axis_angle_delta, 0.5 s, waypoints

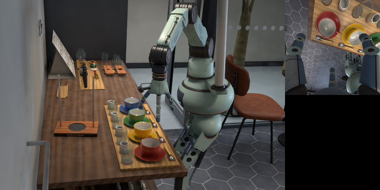R 294 541 214, -1 1 -100, -7 -100 -1, 142, tips 0 -83 147, 71 41 147, -71 41 147. Base. Camera 499 1905 834, -9 -92 -37, -100 8 5

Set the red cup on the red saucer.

position: -0.2 -0.2 0.4; rotation: -0.84 0.53 0.10 0.4; thumb: 0.0 -0.1 0.0; index: 0.0 0.0 0.0; middle: 0.0 0.0 0.0
base: 0.1 0.1 0.0
